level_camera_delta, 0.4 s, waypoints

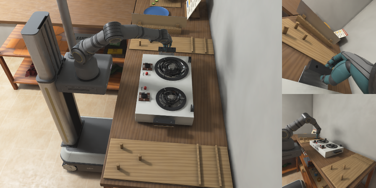R 161 1032 1320, 5 99 9, 45 -10 89, 25, tips 13 18 104, 18 52 105, 3 59 105. Base. Camera 1140, 0 74 67, 100 0 0

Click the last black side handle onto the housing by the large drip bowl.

R500504500500500500486t501514497i499489496m500496499 B500500500
